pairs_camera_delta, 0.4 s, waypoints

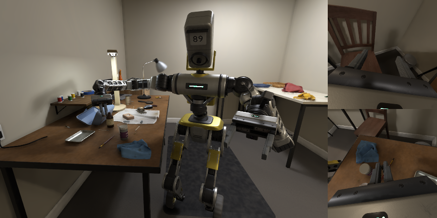R -329 27 871, 34 81 -47, -89 13 -43, 9. L 212 102 411, -58 57 -58, -77 -17 61, 80. Base. Camera 424, 0 -96 -28

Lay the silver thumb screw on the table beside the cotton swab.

R: position x=+0 y=+0 z=+0 rotation rx=-0.1 ry=+0.0 rz=+0.0 grip=-9 | L: position x=+0 y=-1 z=+0 | base forward=-114 left=+0 turn_left=+0.0
